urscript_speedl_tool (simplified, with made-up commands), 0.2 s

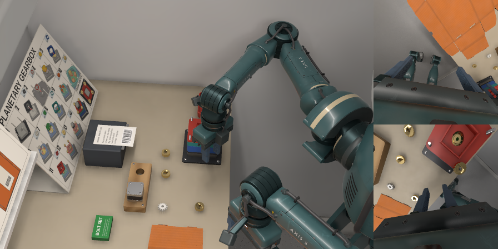R 92 1169 1018, 0 100 0, 72 0 70, 33. L 153 1022 627, 0 100 0, -54 0 84, 110. Base. Camera 1268, 2 72 69, 100 -2 0

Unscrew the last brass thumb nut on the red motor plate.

right: speedl(in_tool([0.076, 0.104, -0.052, 0.01, -0.01, 2.14]), a=5)
right: rq_move(178)
left: speedl(in_tool([0.000, 0.000, 0.000, 0.00, 0.00, 0.00]), a=5)
left: rq_move(0)
set_base([0.000, 0.000, 0.00])
